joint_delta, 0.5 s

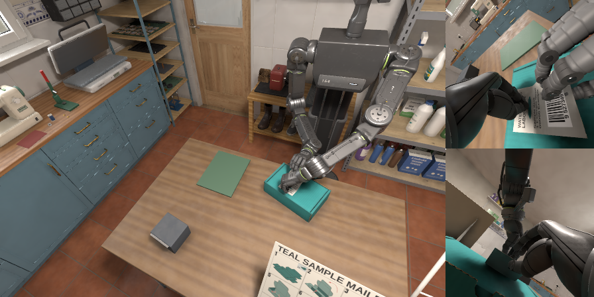R joints -9 -1 -28 90 62 47 -64, 494 -91 969, 88 -18 -45, 42 -18 89, 18, tips 12 22 104, 18 54 106, 4 53 105, -11 52 101, -23 55 92. L joints 67 -7 -93 34 105 -47 -54, 561 -118 936, 0 5 -100, -12 99 5, 0, tips 11 -40 102, 17 -39 104, 3 -40 104, -10 -42 102, -23 -44 92. Torso joints 877. Base. Camera 1203 -86 1832, -62 -33 -71, -38 92 -9

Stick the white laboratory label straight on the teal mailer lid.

R478522463546535526458501t500499500i500500500m500500500r500502500l500500500 L497500499498500501498500t501501499i501498501m500499501r500500500l500500500 B500500500
